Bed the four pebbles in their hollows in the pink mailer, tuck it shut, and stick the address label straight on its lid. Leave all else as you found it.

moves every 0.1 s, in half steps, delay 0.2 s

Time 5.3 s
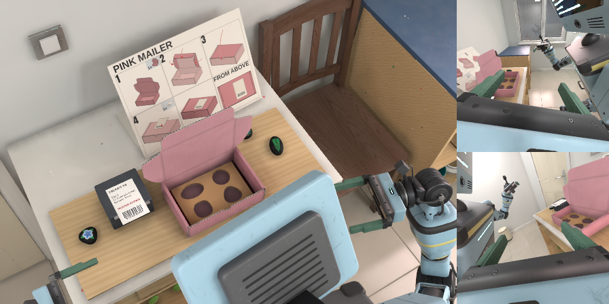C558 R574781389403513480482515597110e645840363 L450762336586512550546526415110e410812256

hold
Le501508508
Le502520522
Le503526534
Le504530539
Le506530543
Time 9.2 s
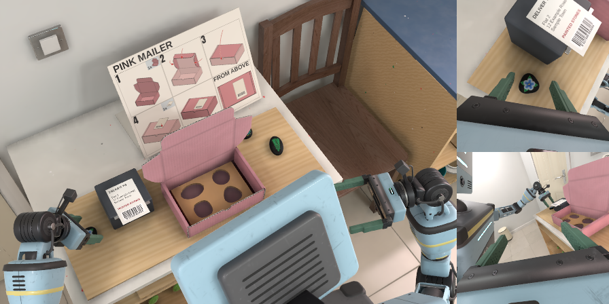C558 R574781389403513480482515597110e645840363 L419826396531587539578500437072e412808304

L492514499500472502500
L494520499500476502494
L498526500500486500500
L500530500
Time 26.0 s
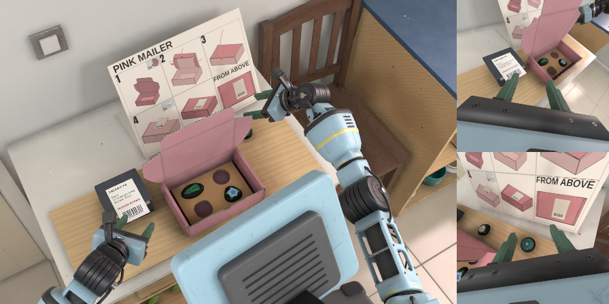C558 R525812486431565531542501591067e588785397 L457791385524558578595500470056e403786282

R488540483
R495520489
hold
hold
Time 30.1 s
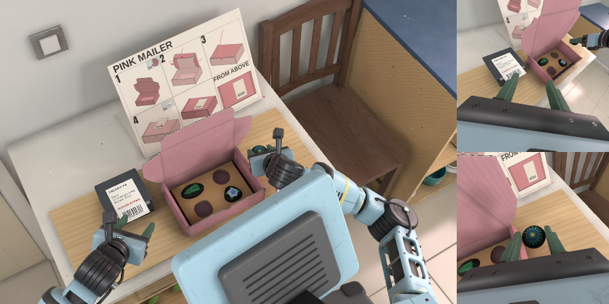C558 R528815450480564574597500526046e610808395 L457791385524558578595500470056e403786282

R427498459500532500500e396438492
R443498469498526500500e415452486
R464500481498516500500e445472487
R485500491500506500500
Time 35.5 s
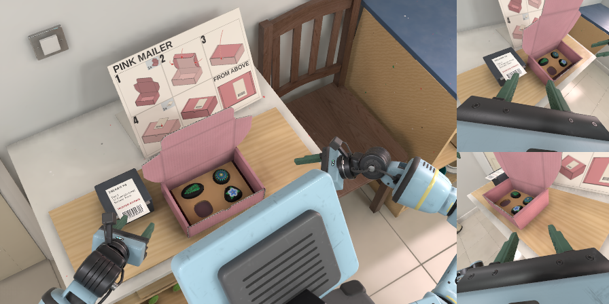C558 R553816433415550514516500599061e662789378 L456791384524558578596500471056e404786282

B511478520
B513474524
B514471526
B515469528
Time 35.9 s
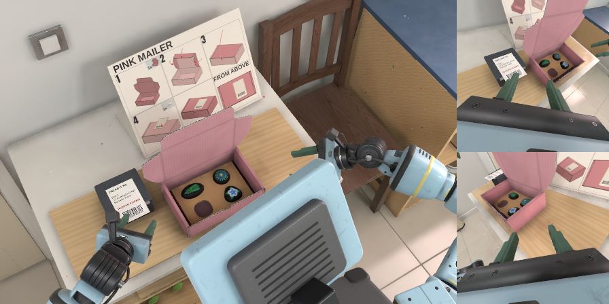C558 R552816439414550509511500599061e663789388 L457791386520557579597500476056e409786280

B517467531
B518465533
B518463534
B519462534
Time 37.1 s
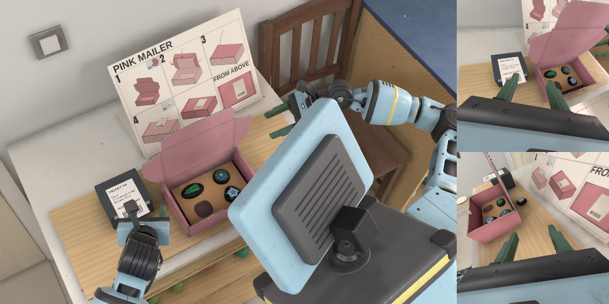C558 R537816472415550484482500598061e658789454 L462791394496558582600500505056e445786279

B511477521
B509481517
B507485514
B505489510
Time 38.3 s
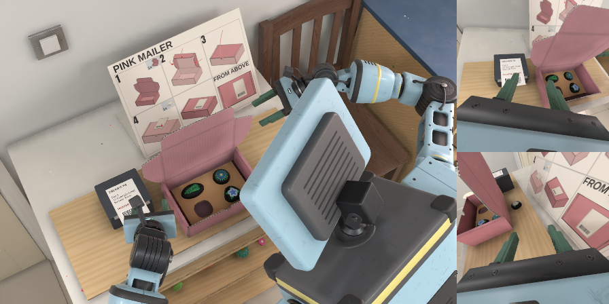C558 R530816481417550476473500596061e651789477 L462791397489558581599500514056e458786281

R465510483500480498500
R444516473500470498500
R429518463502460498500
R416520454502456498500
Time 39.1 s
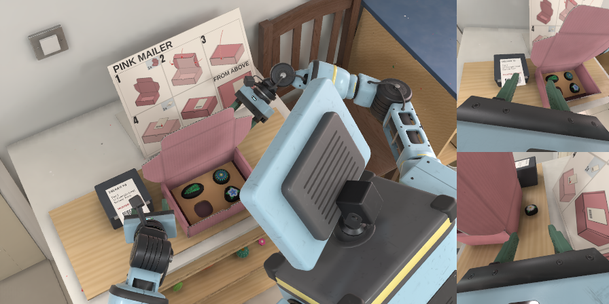C558 R507821469434553446436500577061e622795480 L462791397488558581599500514056e458786281

R413508440500482500500
R428506449500486500500
R447504463500490500500
R472502481
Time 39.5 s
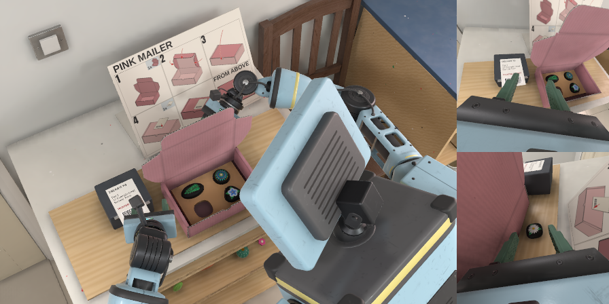C558 R488823456445553435424500565061e596796474 L462791397488558581599500514056e458786281

hold
hold
R500500500
hold
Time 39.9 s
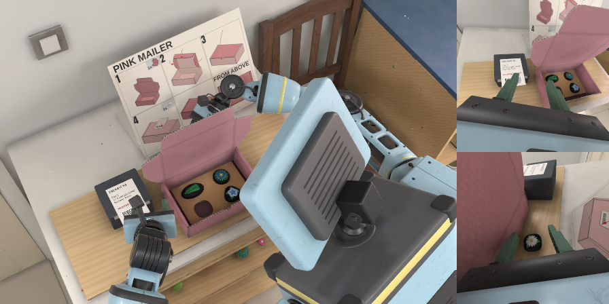C558 R483824453447553434422500562061e587796470 L462791397489558581599500514056e458786281

hold
hold
R503514494500502500497
R503530490500502500494
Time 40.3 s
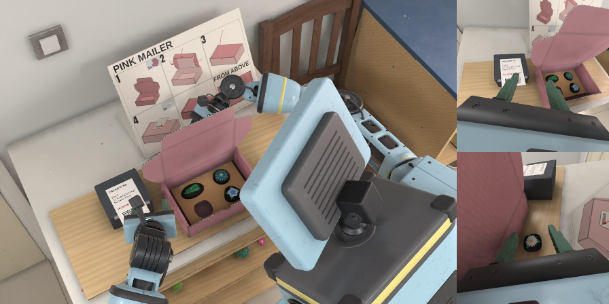C558 R483824453447553434422500563061e587796470 L462791397489558581599500514056e458786281

R503536490500502500500
R503534492
R503532494
R502528496
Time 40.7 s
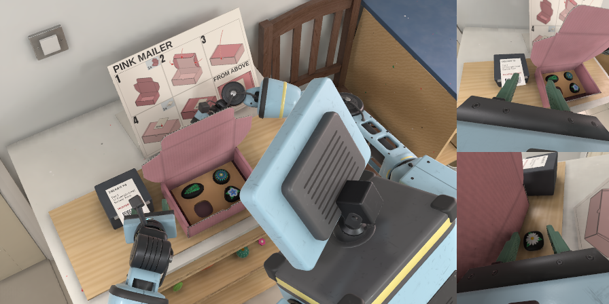C558 R483829451446553434423500563055e588799470 L462791397489558581599500514056e458786281

R502516498
hold
R500500500
R500500500500502500482
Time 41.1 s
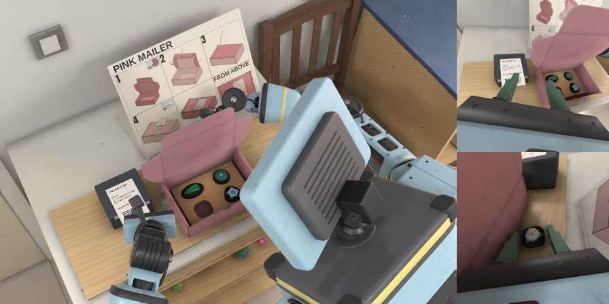C558 R484834450446553434423500564055e589802470 L462791397489558581599500514056e458786281

hold
hold
hold
hold
hold
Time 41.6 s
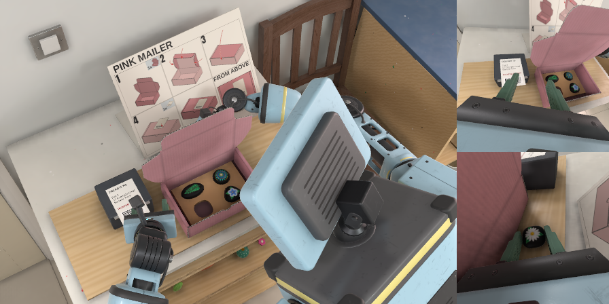C558 R484834450445553435423500564045e590802470 L462791397489558581599500514056e458786281

R499478508500500500504
R506460519500502500500
R534458539502508500500
R565474554502512498500
R582478566500516498500e595480539
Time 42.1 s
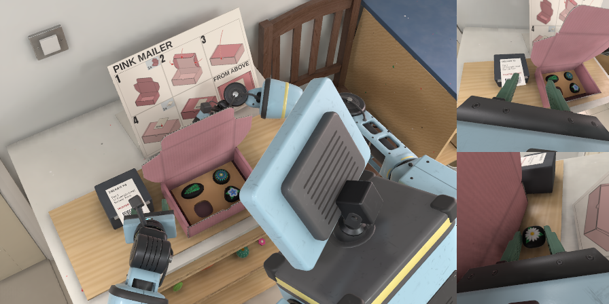C558 R485829453445553436424500565045e590800471 L462791397489558581599500514056e458786281

R586478564500520498500
R589476561502528498500
R589476555502536496500
R586474548503546494500
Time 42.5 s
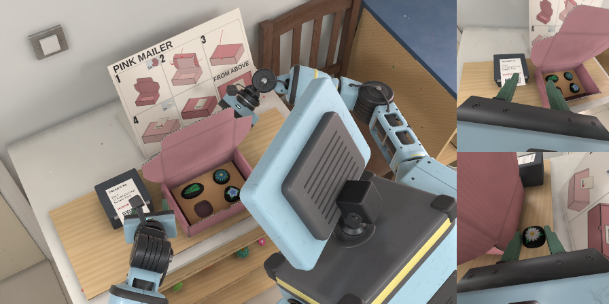C558 R502824466437554445434500575045e609796478 L462791397489558581599500514056e458786281

R579472537503552494500
R565474516501552492500e597446493
R552478499501548492500e575444489
R542482486501542492500e555452489
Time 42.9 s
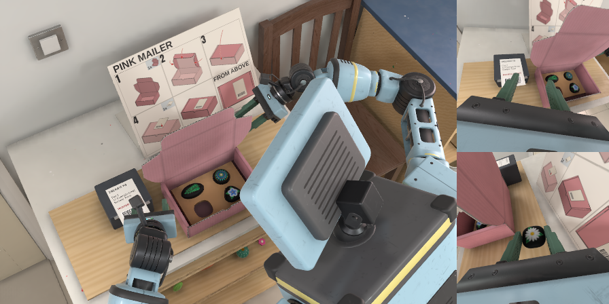C558 R520819475424558471464500593045e636789480 L462791397489558581599500514056e458786281

R535486473499538490500
R529486467499538488500
R522484460499538490500e500468496
R515488449499540490500e478470502
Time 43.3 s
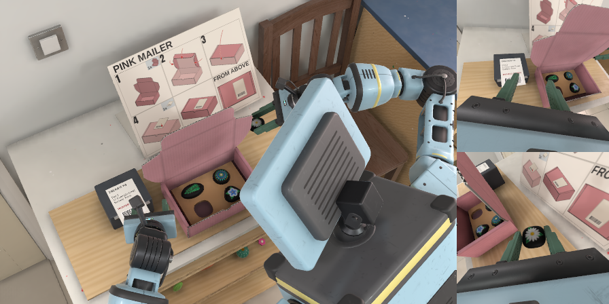C558 R529815471422563495494501600045e648779478 L462791397489558581599500514056e458786281

R510488441499542488500e453474508
R493490429497546488500
R474492417497548490500
R456498412497544492500
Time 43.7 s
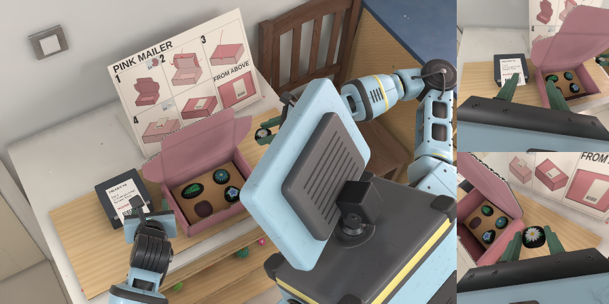C558 R532812460429568518524500597045e645773479 L462791397489558581599500514056e458786281

R444500412497540494500e325464478
R438504416497536494500e325466456
R435504418498536496500e337472441
R431506421498534496500e350484428
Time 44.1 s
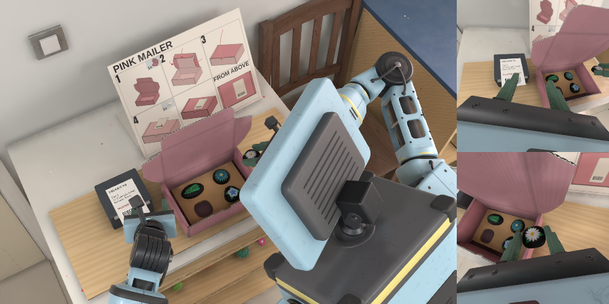C558 R520812439443573538556500583045e603764475 L462791397488558581599500514056e458786281

R425508425496532496500e365498419
R420510432496530496500e382502413
R419510438496528498500
R428508449496524500500
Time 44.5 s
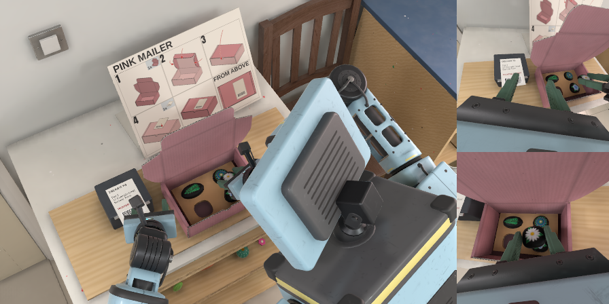C558 R506813425455575548573500569045e580762463 L462791397489558581599500514056e458786281

R445508461498518500500
R468504479500510500500
R489502493
hold
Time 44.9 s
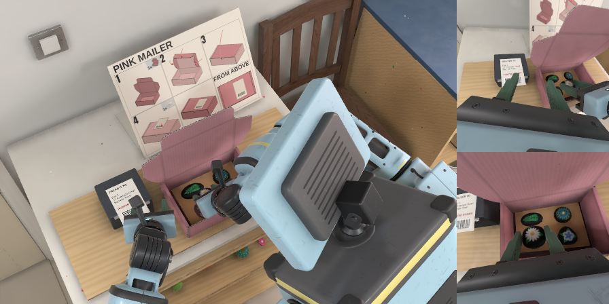C558 R493815416464576554583500556045e562764447 L462791397488558581599500514056e458786281

hold
hold
R498518498500502500500
R498536500
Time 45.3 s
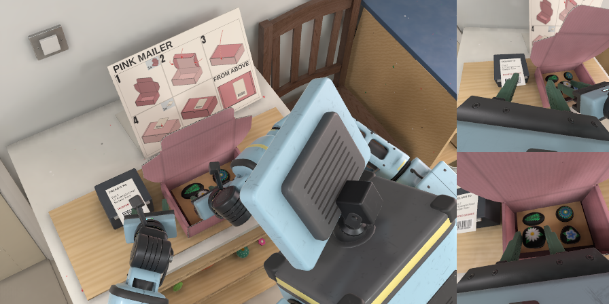C558 R492815415464576554583500555045e561765445 L462791397489558581599500514056e458786281

R498546500
R498546500
R498542498
R500532500
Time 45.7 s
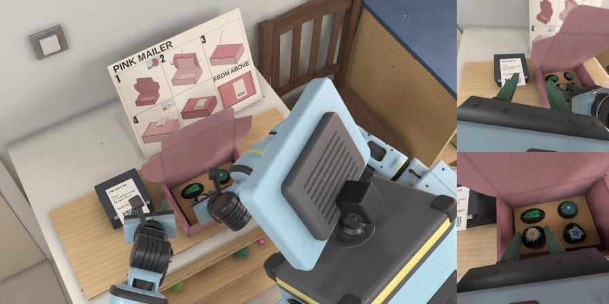C558 R492822415465576554584500555045e560768445 L462791397489558581599500514056e458786281

R500526500
R500522500500502500510
R500514500500502500507
hold
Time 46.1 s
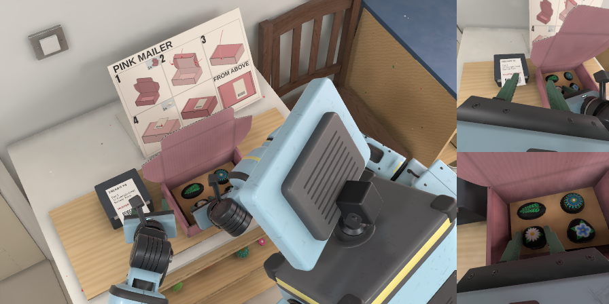C558 R491829415465576554584500555046e559772445 L462791397489558581599500514056e458786281

hold
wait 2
R500478500
R502452502
R501424506500496500500
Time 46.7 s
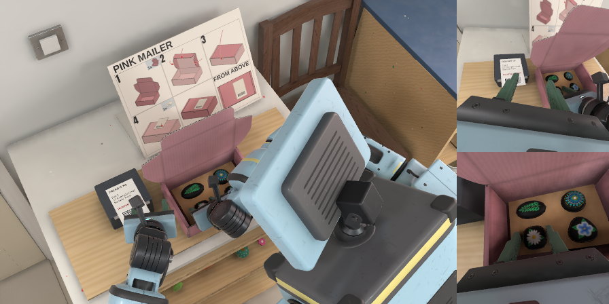C558 R491830415465576554584500554052e558773444 L462791397489558581599500514056e458786281

R507410513502492502500e523446514
R520412524504484504500e543440534
R535424535507474507500e561452554
R542436542509468507500e574466565
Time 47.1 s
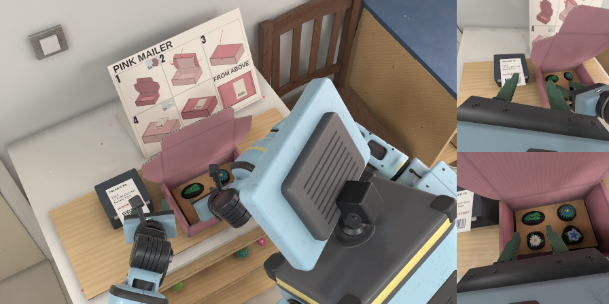C558 R492816416463576554583500556052e561765446 L462791397489558581599500514056e458786281

R542444540507468507500e578476564
R535454531507472507500e570480551
R526466523505480507500e555486535
R515484513504490502500
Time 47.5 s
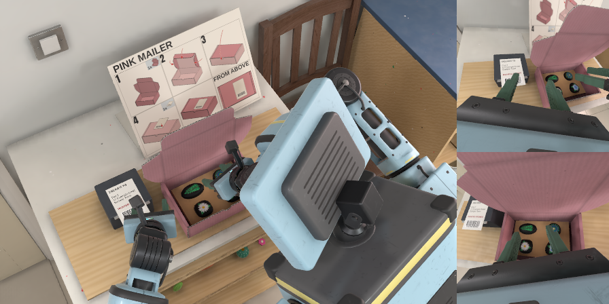C558 R500801424449571548569500573052e576757459 L462791397489558581599500514056e458786281

R506496505
R500500500500500500500
R498500500
hold
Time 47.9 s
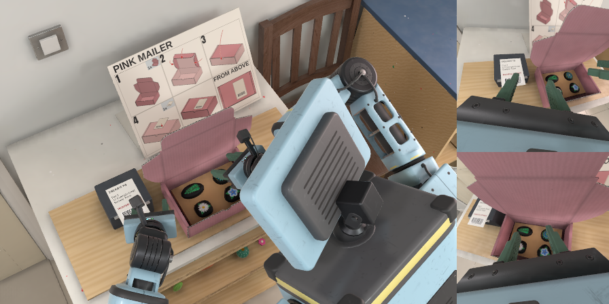C558 R504797427442568545561500579052e584755463 L462791397489558581599500514056e458786281

B497504497
B492510493
B486518489
B481524485
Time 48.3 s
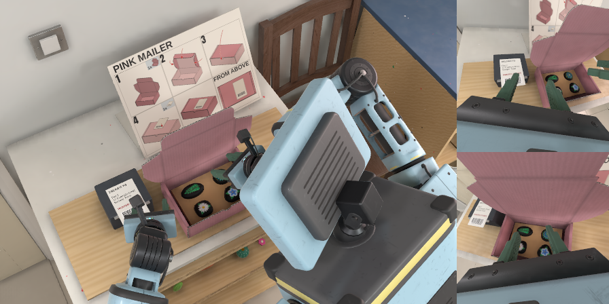C558 R504797427442568545562500579052e584755463 L463791397489558581599500513056e457786281

B478529481
B475532478
R500500500 B474534477
B474535478
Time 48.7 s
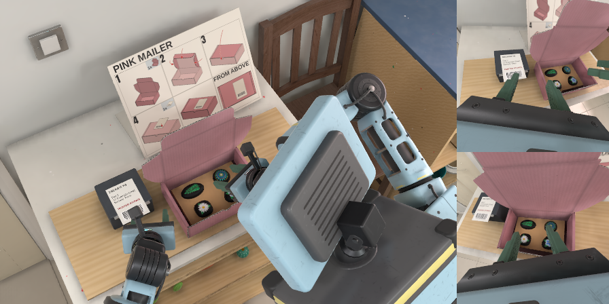C558 R507797418445568548566500575052e587755451 L463791389493558581600500509056e453786275

B475533479
B477529481
B481525483
B485519487
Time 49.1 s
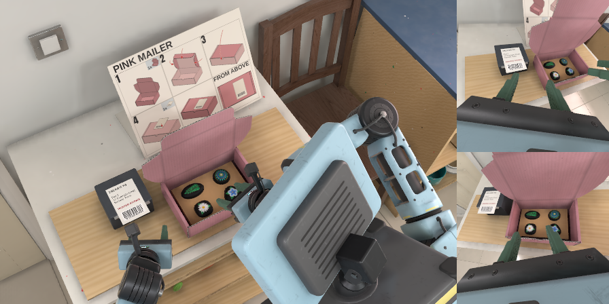C558 R509797405448568552570500571052e592755433 L463791379498558582600500502056e446786266

B491512492
hold
hold
hold
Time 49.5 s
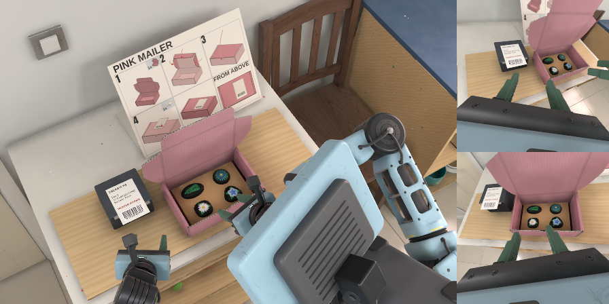C558 R510797398450568554573500569052e594755423 L464791374501557582600500499056e442786261

hold
hold
hold
hold
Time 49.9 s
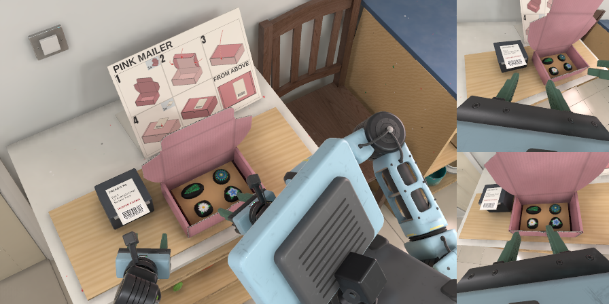C558 R510797399450568553573500569052e594755423 L464791375501558582600500499056e442786262

R506496517500490502500 L480500516500500500492
R515490536502480504500 L461498532500500500479
R523484554501470506500 L443498551
R526480565501464506500 L430498562500500500485
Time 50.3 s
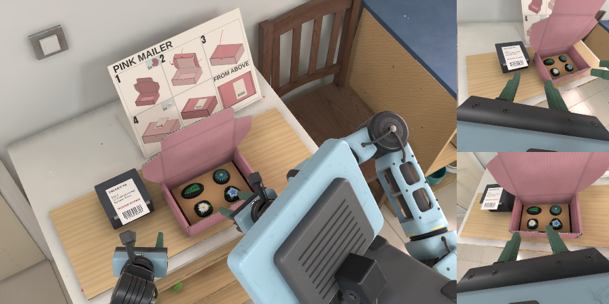C558 R511796401447567551569500572052e596756424 L461791377501557582600500499044e441787262

R531478575501458506500e632532532 L429498572
R535476580503454508500e637534521 L438498579500498500490
R537476580503454508500e626536510 L464496589
R535476576503454508500e604538502 L485496595500498502496
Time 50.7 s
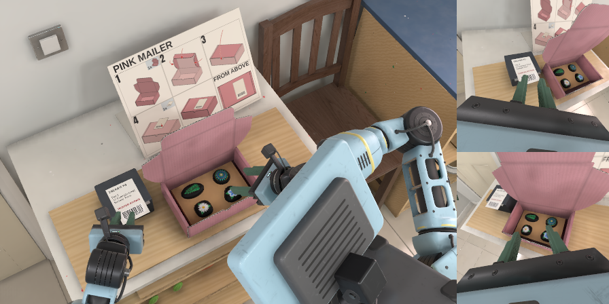C558 R517792416432564535547502588052e619761431 L447790391501558582600500499015e440789274

R533476573503456508500e581532495 L501498593
R532478571503458508500 L510496585
R524476567501458508497 L515500574502498500495
R510470565501458508497e493550505 L512494561502498500500
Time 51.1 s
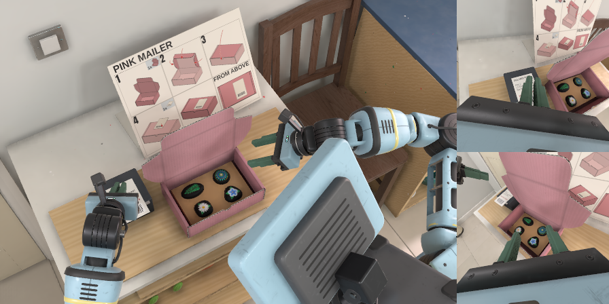C558 R524787432421560512516502599052e642768432 L444790410500558581600500499005e441788293

R496468560501456508500e463554513 L510500545
R479466552501456508500e432534514 L504500524
R464460545501456508500
R454464536499460506500
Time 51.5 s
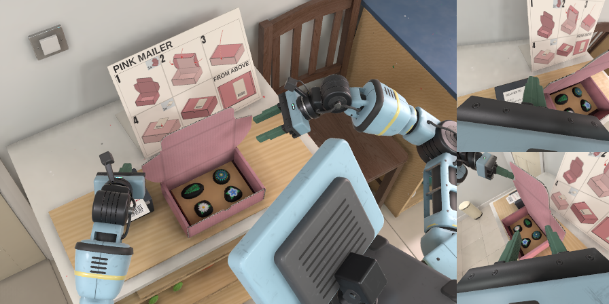C558 R526780446418555486485501599049e642778433 L446789422500558582600500500000e444788306

R455464530499466508500
R461470527499472506500
R470476523500478504500
R478482516500486502500
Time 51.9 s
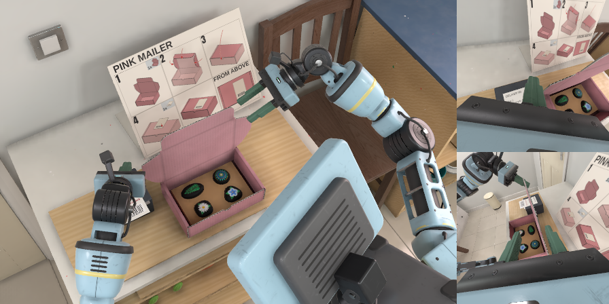C558 R517773453422551463457501590049e621777434 L446789422500558582600500500000e445788307

R489492507
hold
R500502502
R500502502
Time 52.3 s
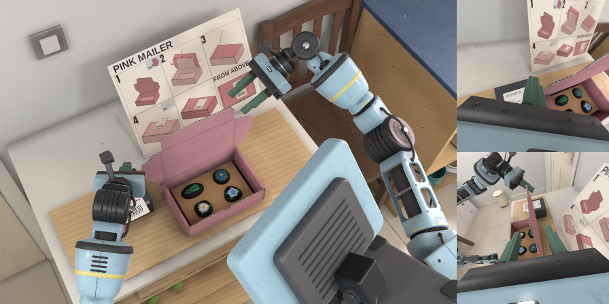C558 R513770455426550456449501586049e606772432 L446789422500557582600500500000e445788307

hold
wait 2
R487510491500500502492
R474520481500500502483
R464526477
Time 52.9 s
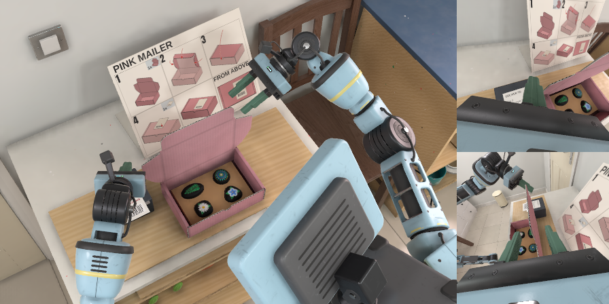C558 R513770456425550456450500586049e606772432 L446789422500557582600500500000e445788307

R464528477500502500491
R466528477
R472522481
R481512488
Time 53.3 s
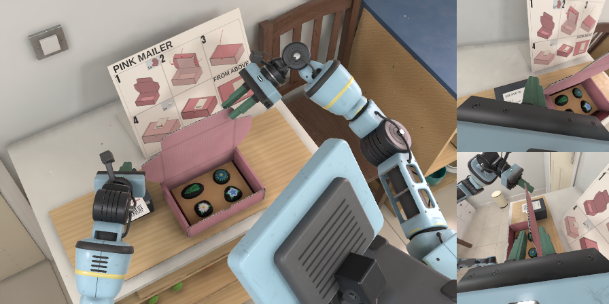C558 R506775451425550457450500587023e605776432 L446789422500558582600500500000e445788307

hold
R500500500
R502500500500500500476
hold
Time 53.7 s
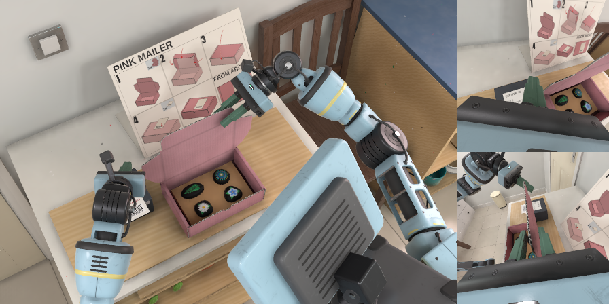C558 R502778449425550457450500587023e603778431 L446789422500558582600500500000e445788307

hold
hold
R500500500502500500500
R500500500508500505500
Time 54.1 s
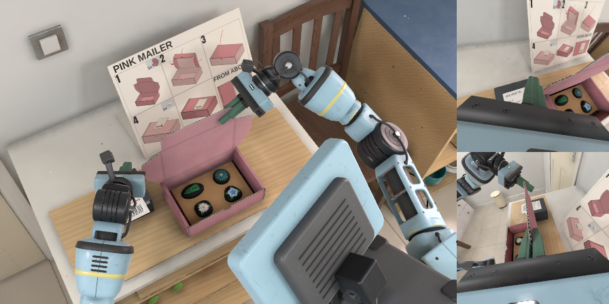C558 R502778449425550457450500587002e604778431 L446789422500557582600500500000e445788307

R502502498517502510500
R502504496525502512500
R502506496531502515500
R502508496533500517500 L500500500
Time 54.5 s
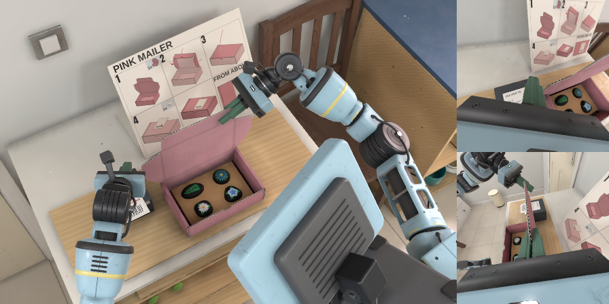C558 R502778448423549460450493587002e606779432 L446789422500557582600500500000e445788307

R502508496535500517500
R502510496535502517500
R502512496534502519500
R502512498535502517500
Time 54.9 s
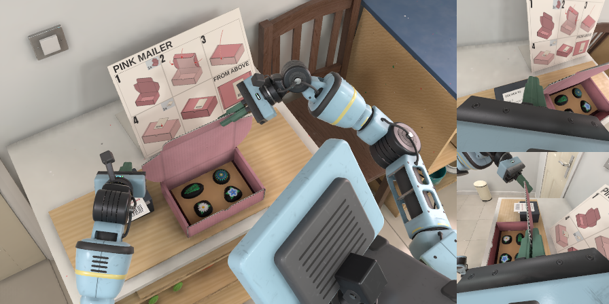C558 R503778447417547471453468582002e614783434 L446789422500557582600500500000e445788307

R500512498535502517500e532512503
R500514500535502517500
R500514500535502517500
R502516500535502517500
